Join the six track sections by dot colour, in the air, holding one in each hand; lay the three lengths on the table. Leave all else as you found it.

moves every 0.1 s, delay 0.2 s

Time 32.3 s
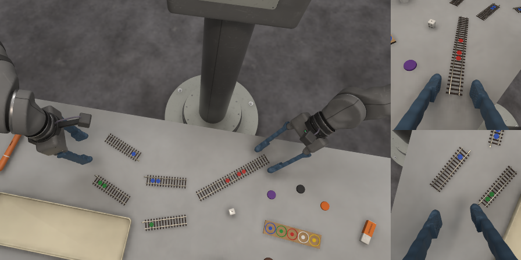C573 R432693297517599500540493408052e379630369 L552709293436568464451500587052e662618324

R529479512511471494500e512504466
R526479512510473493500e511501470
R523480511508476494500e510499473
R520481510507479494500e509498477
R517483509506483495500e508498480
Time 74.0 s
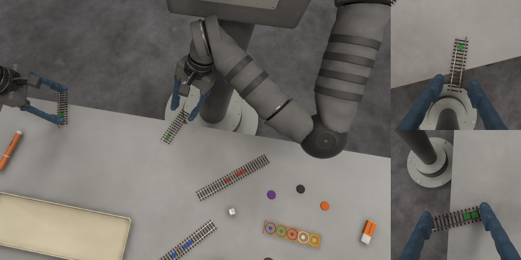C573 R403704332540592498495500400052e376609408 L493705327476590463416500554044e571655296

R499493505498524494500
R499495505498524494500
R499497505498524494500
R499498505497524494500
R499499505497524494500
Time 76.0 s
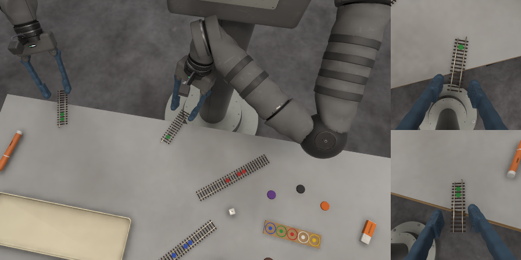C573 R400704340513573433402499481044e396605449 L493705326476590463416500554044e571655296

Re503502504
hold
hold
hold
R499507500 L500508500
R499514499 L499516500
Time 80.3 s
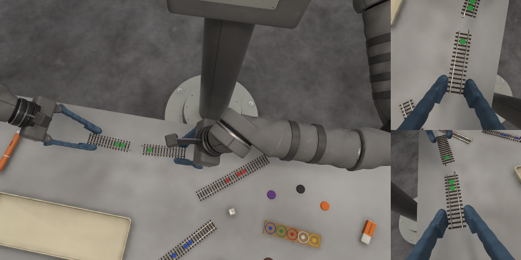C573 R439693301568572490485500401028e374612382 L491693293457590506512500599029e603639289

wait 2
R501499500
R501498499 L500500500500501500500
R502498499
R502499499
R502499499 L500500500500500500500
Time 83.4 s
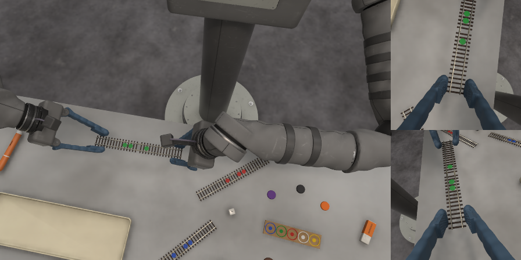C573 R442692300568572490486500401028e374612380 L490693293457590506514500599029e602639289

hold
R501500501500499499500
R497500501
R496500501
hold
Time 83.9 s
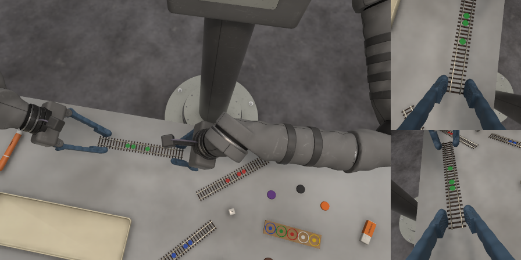C573 R443692300569572490486500401028e375611379 L490693293457590506514500599029e602639289

hold
hold
hold
R500500500500500500523
hold
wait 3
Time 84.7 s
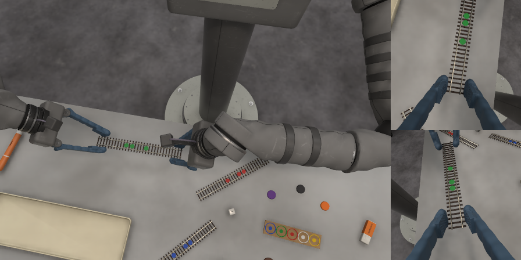C573 R442692300569572490486500401050e375611379 L490693293456590506514500599029e602639289

hold
R498499501
R489492502
R477484504 L500503501
R466479505 L501518502500500497500
R464479506 L502534504499500495500
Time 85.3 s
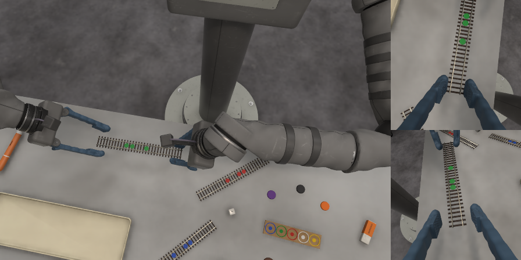C573 R440690301569572490486500401052e374611381 L490693293456590506514500599029e602639289

R473486504 L502543504499500495500
L502541503
L501530502
R499499500 L500520500500500500523
hold
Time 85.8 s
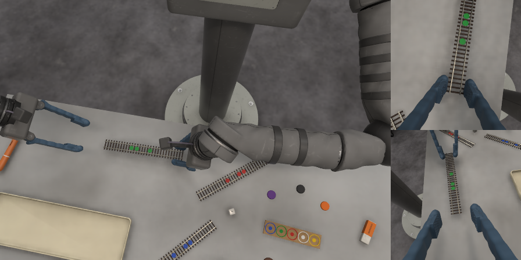C573 R430685302569572490486500401052e374610386 L491707295461592506514500599029e600646291

hold
hold
hold
hold
hold
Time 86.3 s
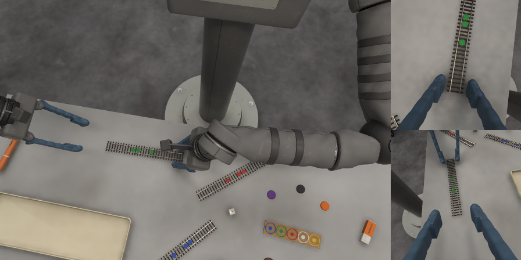C573 R430685302569572490486500401052e374610386 L491710295461592506514500599051e600647292

hold
R500500500500500500540 L500493500
R500500500500500500540 L502484500
R500500500500500500540 L507467498
R500500500500500500540 L515452497500500499540
R500500500500500500540 L526445495500500499540
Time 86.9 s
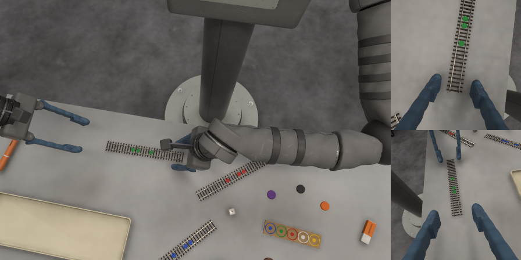C573 R430685302569572490486500401081e374610386 L491706295461592506514500599052e601645291

R500500500500500500532 L536445495500500499540
L541454494500500500540
L539463495500500500540
L527477497501500500540
L515488498
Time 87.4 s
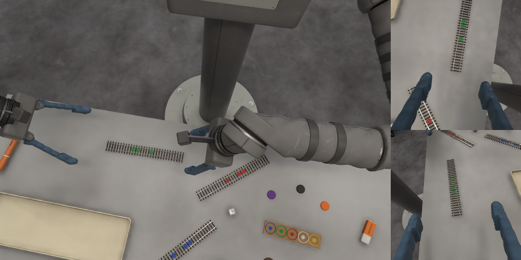C573 R430685302569572490486500401123e374610386 L504685293461592505513501599092e613631289

L505496499
hold
hold
hold
hold
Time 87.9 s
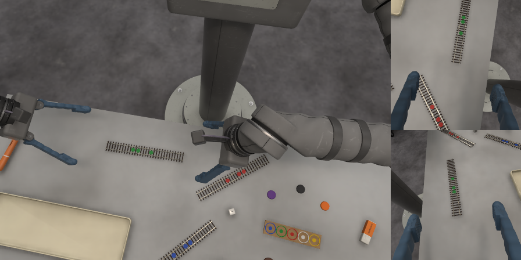C573 R430685302569572490486500401123e374610386 L508682292461592506513500599124e617628290

hold
hold
hold
hold
hold
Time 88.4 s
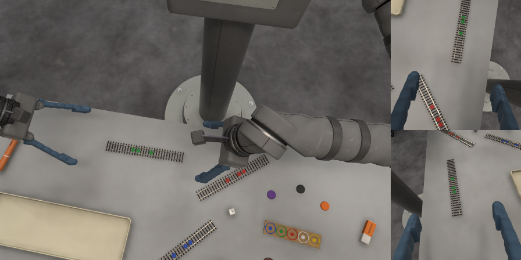C573 R430685302569572490486500401123e374610386 L508682292461592506514500599124e617628290

hold
hold
hold
hold
hold
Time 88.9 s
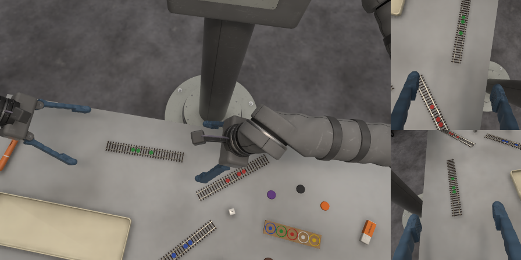C573 R430685302569572490486500401123e374610386 L508682292461592506514500599124e617628290

done
